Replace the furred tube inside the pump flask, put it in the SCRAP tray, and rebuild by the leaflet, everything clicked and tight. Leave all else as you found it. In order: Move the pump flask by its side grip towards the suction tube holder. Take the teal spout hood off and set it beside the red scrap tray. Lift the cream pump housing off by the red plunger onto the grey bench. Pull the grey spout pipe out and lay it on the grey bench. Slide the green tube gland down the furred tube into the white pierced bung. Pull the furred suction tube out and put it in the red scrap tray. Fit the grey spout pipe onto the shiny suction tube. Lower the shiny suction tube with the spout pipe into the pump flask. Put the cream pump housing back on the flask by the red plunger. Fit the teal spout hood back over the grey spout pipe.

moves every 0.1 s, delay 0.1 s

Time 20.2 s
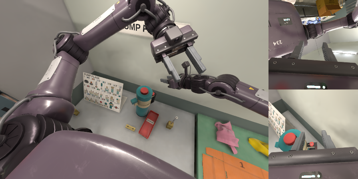C551 R549605361460555574588500548045e620554248 L535542296528532410592466517050e441545335

R500499498500499500460 L494527510522504504500e503438482
R500499498500500500472 L487533512526508503500e503432474
L480537514527512502500
L476541517525514502500
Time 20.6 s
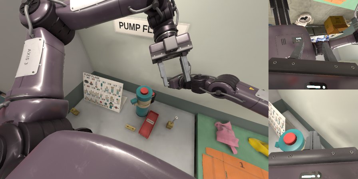C551 R549605361460555574588500548000e620554248 L531555302518562423595468497050e441522329

R498499499 L474544520524515502500
R495501499502500500500 L471544525521515502500
R491503497504500501500 L469541528519515502500
R486506494505500503500 L468537530517513502500
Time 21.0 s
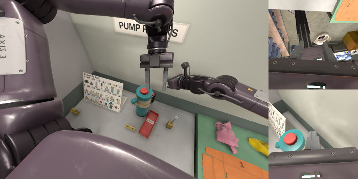C551 R548606361460553575588499548000e620554249 L520574312502584446591476466050e444505318

R483507492506500504500 L468534531515512502500e503494496
R479509490508500504500 L470534531514513500500
R475511490510500505500 L473537530514515499500
R472513489511500506500 L481540528513516497500e496514512
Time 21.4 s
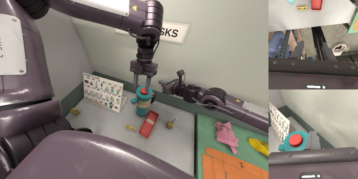C551 R540610358457543580588499548000e621560248 L507591326493594467582487444050e444502315

R472512488511500506500 L488543526512517495500e493524519
R474512488511500506500 L491545524512517494500e491528521
R476510489510500506500 L492545522511516494500e489530520
R479509490509500505500 L494543520511515494500e488534520
